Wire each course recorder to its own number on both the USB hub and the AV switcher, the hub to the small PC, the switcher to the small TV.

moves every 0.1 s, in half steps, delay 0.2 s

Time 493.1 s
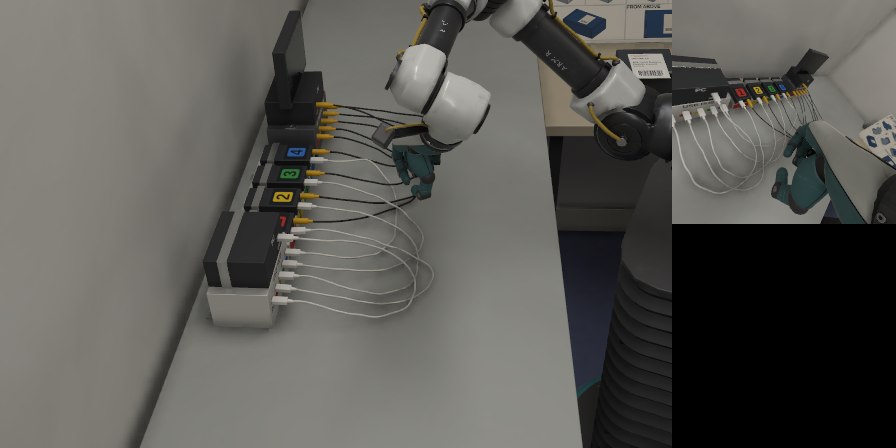C538 R513689513497600499461500592007t517531606i518563608m506544574r490540566l478539559e546627564

done
